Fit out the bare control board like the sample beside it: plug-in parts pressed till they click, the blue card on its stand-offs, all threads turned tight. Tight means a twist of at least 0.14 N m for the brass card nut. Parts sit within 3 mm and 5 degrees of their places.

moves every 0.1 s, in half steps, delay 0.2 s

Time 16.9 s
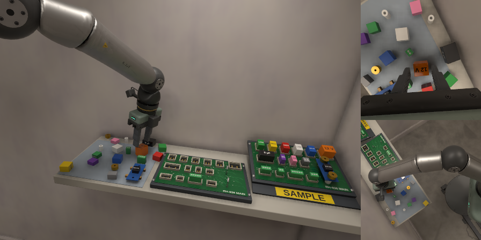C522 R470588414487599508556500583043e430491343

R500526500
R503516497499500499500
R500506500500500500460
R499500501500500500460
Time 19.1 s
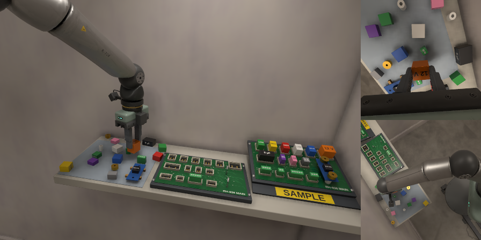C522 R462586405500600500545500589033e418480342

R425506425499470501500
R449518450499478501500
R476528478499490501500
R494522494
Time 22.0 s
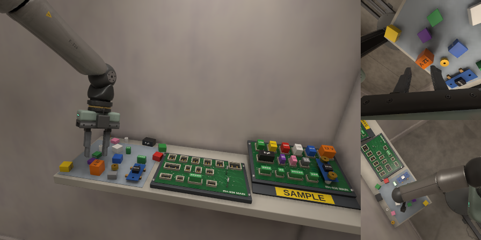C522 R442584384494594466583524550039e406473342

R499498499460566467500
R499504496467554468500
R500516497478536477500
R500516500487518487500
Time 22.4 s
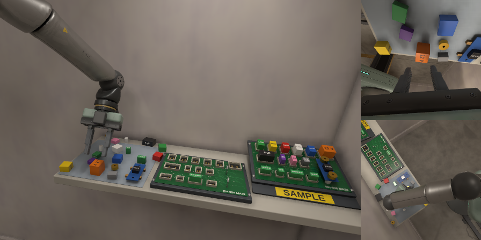C522 R441583383490581442599509496039e405482356

R500508500494506494500
hold
hold
R500514500
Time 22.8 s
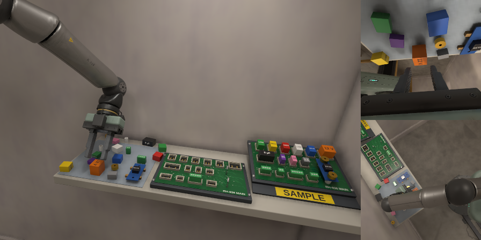C522 R441586383490577437599499483039e405487361

R500528500
R501534501
R501530501
R500518500
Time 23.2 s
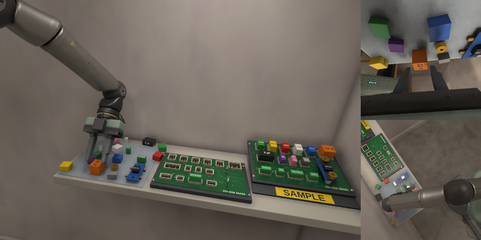C522 R441590383490577437599499483039e406488362

hold
hold
R500500500499500501461
hold
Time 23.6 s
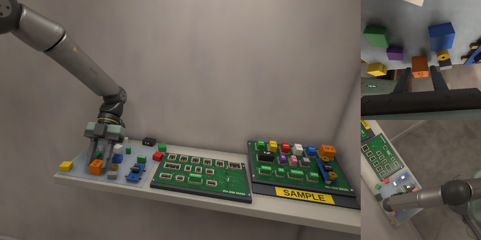C522 R441593383490577437599499483039e407490364

hold
hold
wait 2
R500478500
R503456500
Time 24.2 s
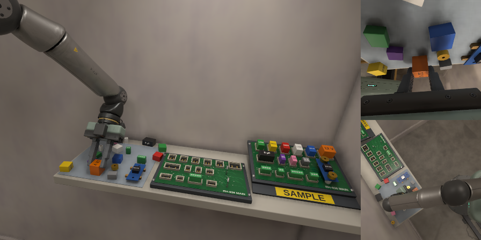C522 R441593383489576436599500483029e407491364

R513442502503496500500
R530440505507488502500
R561458505511476503500
R592482509515464505500
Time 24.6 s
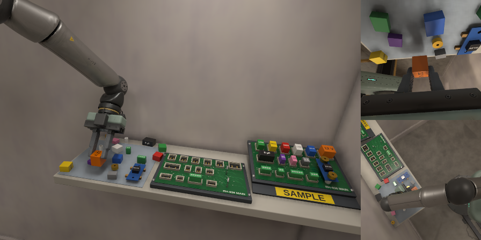C522 R443583384491578437599500486029e405487361

R606496512515458505500
R609498512514456503500
R609500512513456502500
R609502512511456500500
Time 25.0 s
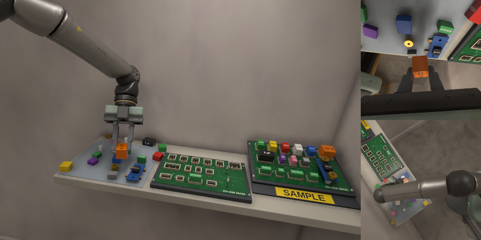C522 R464579385504584446599504514029e410485357

R607500513510454499500
R607500513507454496500
R609500512506454494500
R609502512503454494500
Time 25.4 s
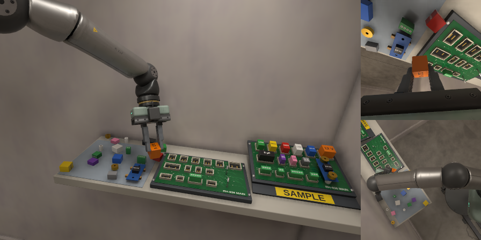C522 R488579388521588457589502546029e418489354

R609502512502454493500
R607502513500454492500
R607500513499454490500
R607500513497454489500
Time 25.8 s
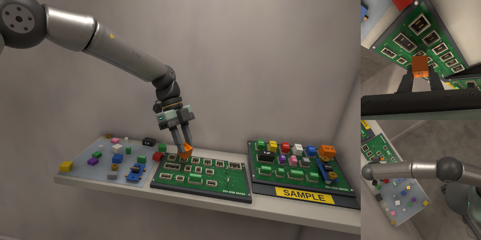C522 R509579390536587467570498571029e426495352

R609500512493454487500
R606502512492456486500
R599512513492460486500
R586522511492466486500
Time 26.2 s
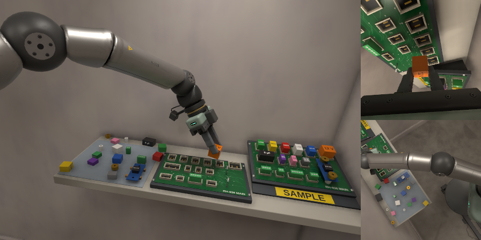C522 R533579392552583479542497591029e435505350

R554530507496478490500
R521530505
R506518503500498497500
hold
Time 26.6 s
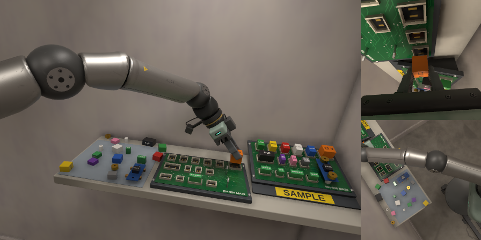C522 R551584394563577489518500598029e443517349

hold
hold
R499508501
R499516501500500503500
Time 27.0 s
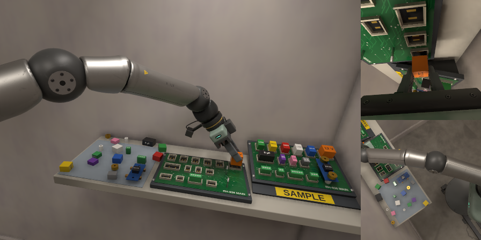C522 R551586395564576489517500598029e443519350

R499522501
R500524500
R500532500500500503500
R500540500500500506500
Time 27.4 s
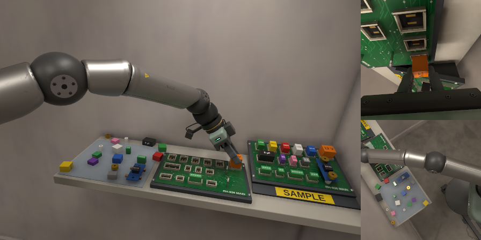C522 R551588395563577489517500598029e443521350

R500546500
R500550500500500506500
R500546500
hold
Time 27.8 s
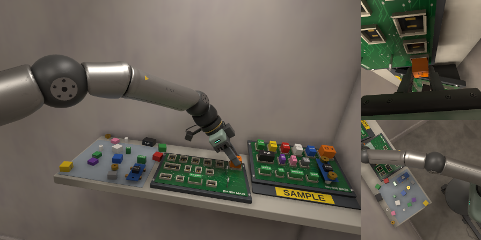C522 R551590395563577489517499598029e444522350

hold
R500522500500500506500
R500502500500500503500
R500498500
R500496500
hold
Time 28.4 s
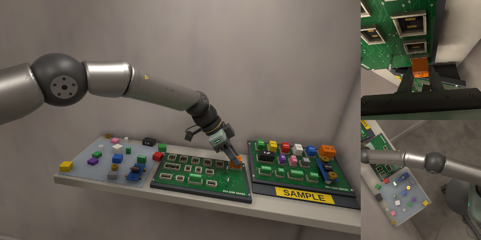C522 R551590395563577489518500598029e443521350

hold
R500498500500500500510
R500498500500500500507
hold
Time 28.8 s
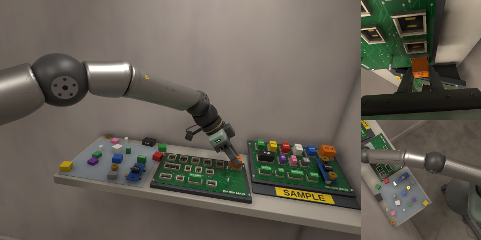C522 R551590395563577489518500598029e443521350

hold
R499490499
R497468500
R479456504506506503500
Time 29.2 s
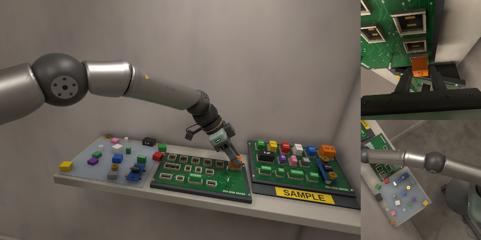C522 R551589395563577489518500598036e443521350

R449460510514518509500
R419474517522528515500
R402490522527534516500
R394500522528538517489
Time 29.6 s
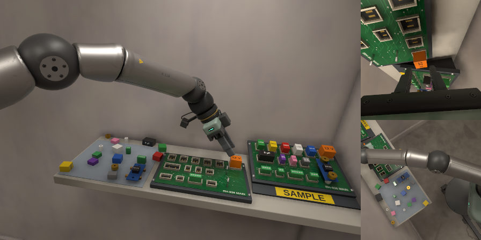C522 R543581396558581489527493596036e441513349

R391502522528542520500
R391502522525542520500
R391504522522542520500
R391504522521544522500
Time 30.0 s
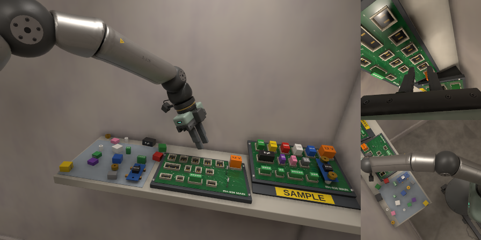C522 R520580401544589493555479581025e432498348

R391502522519544523500
R391502522517544523500
R392502524515546521500
R392502524514546523500
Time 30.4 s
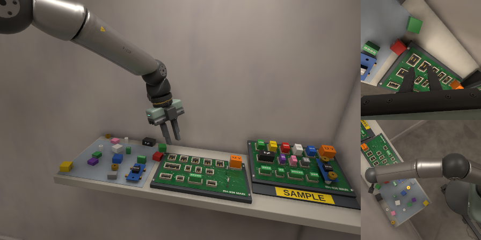C522 R496580406528596495582479554025e424489348

R391502522511546523500
R395508521508544523500
R403516521507542521500
R430524514504532516500
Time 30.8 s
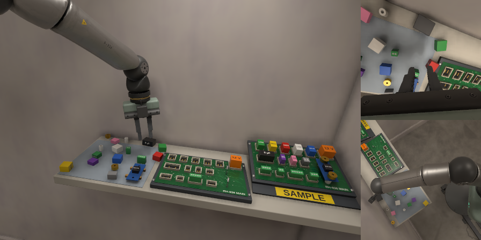C522 R471581411510599498597490520025e417483348

R463530508503516509500
R489528503
hold
R500502500
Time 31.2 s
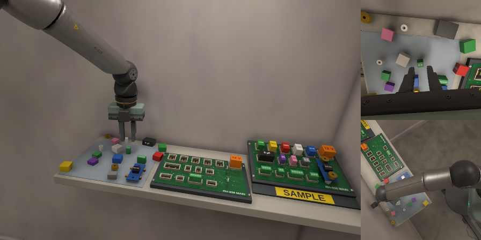C522 R458587414501600500600499500025e413482349

hold
hold
R500518500
R500534500499500501500
R500540500
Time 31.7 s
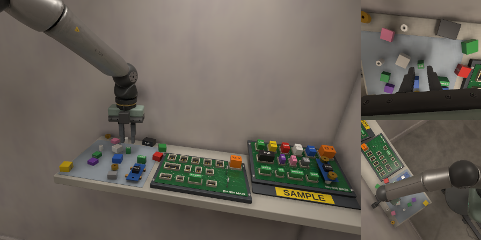C522 R458588414500600500600500501025e414483350

R500534500
R500522500
hold
hold
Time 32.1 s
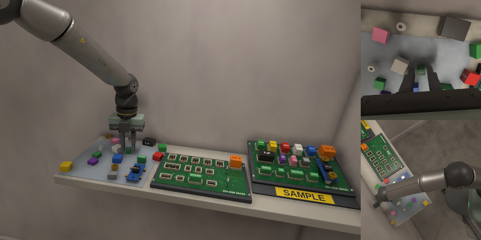C522 R458596414500600499600500501025e416486352

R500498500500500500475
hold
hold
hold
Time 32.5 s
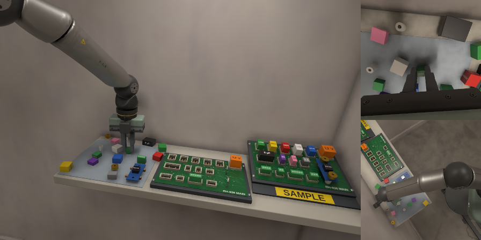C522 R458596414500600500600500501015e416486353

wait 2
R500478500
R504454496
R522446482501502499500
R543452464500506500500
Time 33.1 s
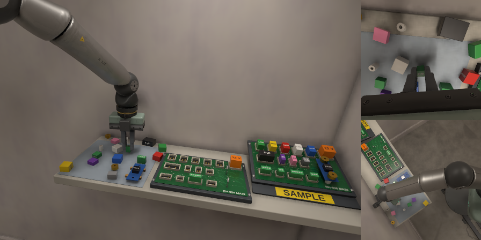C522 R459593414500600500600500501014e416486352

R566472445500508500500
R582490432500508500500
R588500426500510500500
R588502426500510500500
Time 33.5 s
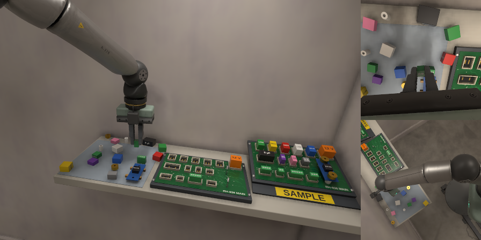C522 R470584404500600500600500496014e417482346

R588500426500510500500
R589500425500510500500
R588504426500510500500
R580508431499510499500
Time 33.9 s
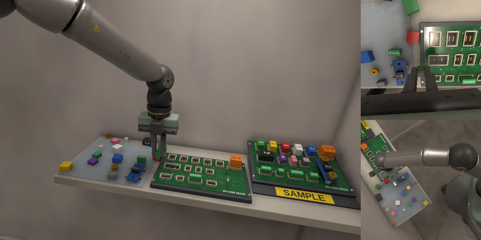C522 R490584388500600500599500489014e425484339

R553518454
R524526479500502500500
R509520494
R501508499
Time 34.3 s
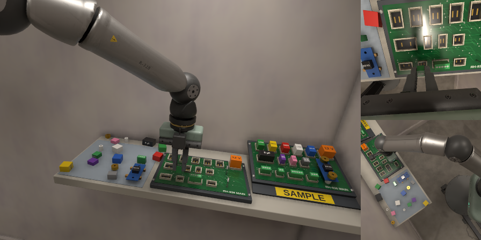C522 R504587376500600500599500483014e433489333

hold
hold
R500510500
R499520501
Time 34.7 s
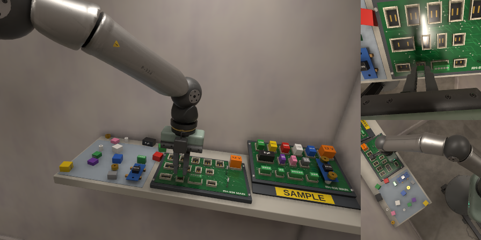C522 R504589375500600500599500483014e435491333

R499528501501500499500
R500532500
R500538500
R500542500
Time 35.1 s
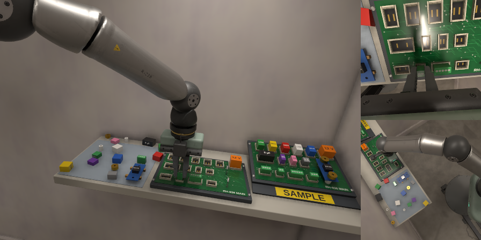C522 R504591375501600500599499483014e435491334

R500538500
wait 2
R500518500
R500502500
R500498500
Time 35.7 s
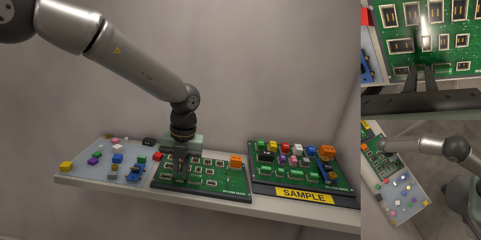C522 R504593375501600501599499483014e436492334

R500496500
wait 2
R500496500500500500510
R500496500500500500507
hold
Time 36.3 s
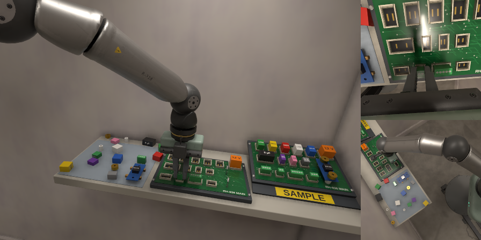C522 R504593375500600500599500483014e436492334

hold
R500490500
R500468500
R490450507
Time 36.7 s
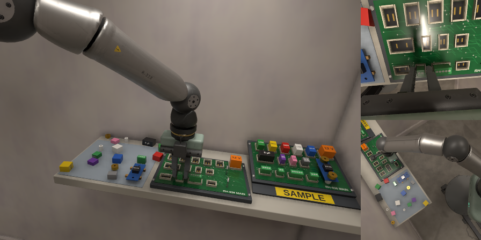C522 R505592375501600500599500483021e435492334

R473444521
R450456540499502501500
R427478557499504501500
R414496566500504500515
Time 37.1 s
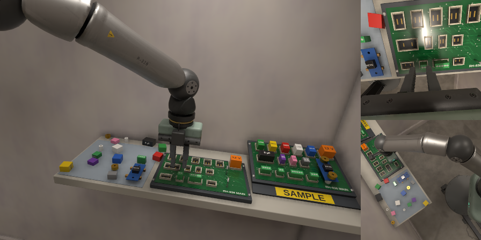C522 R502582377501600501599499483021e431487333

R411500569500504500500
R417508564
R428522555500502500500
R450532540
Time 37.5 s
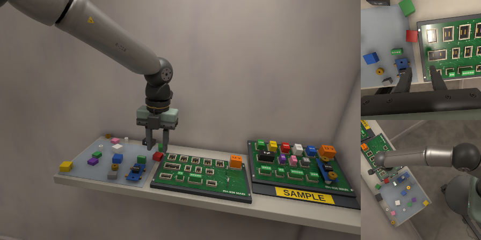C522 R484580391500600500598500480036e422481339

R476536521
R493528504
R500512500
R500502500
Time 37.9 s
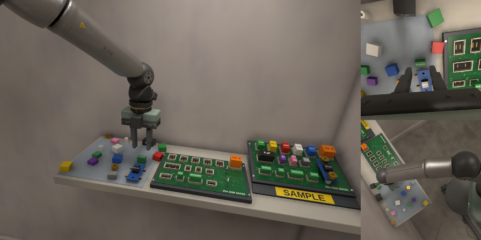C522 R473586400501600500598499479036e418482344

R500500500500502500500
hold
hold
R503518500
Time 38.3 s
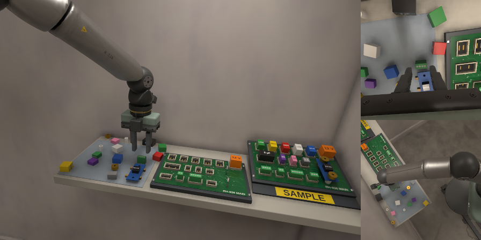C522 R472588400500600500598500479036e419482344

R501536501
R500540500
R500534500
R500520500
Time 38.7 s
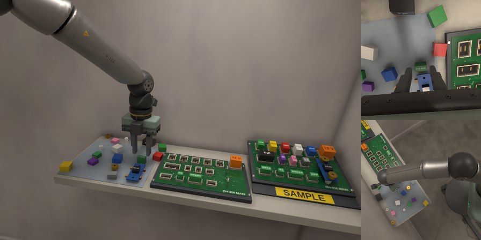C522 R473590400500600500598500478036e420484345

R500508500
hold
R500500500500500500463
hold
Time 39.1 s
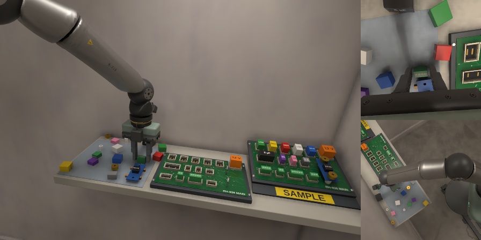C522 R473596400500600500598500478036e421486347

hold
hold
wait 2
R500478500
R503456497
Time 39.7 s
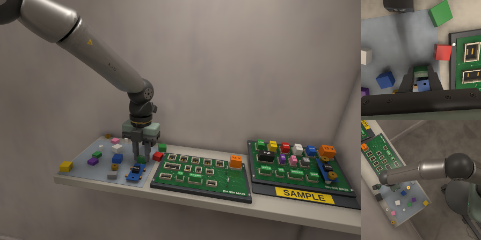C522 R473596400500600500598500478026e421486347

R516446482
R533450465500498500500
R553470443501496501500
R568490429500496500500
